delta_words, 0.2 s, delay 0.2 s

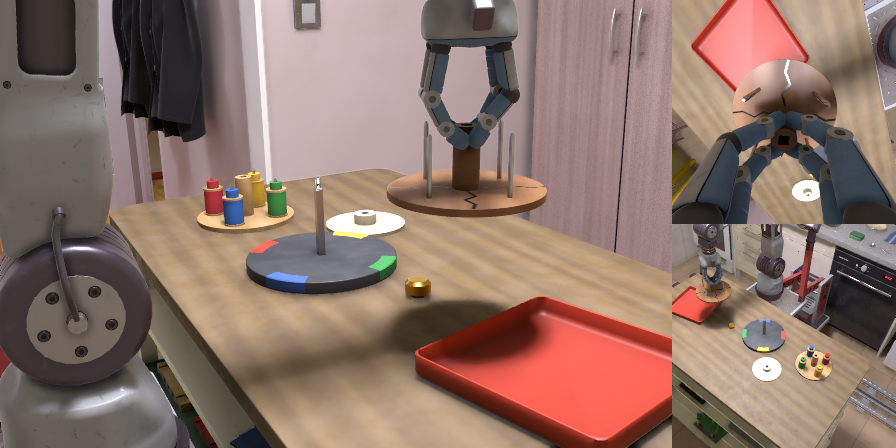R 131 145 776, 0 100 1, -100 0 -2, 0, tips 19 -5 145, 18 8 145, -18 6 145, -18 -5 146. Base. Camera 373, -1 30 96, 100 4 0

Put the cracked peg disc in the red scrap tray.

R right 59 down 34 near 78 cw 8t499509495i500484492m500483491r500517491
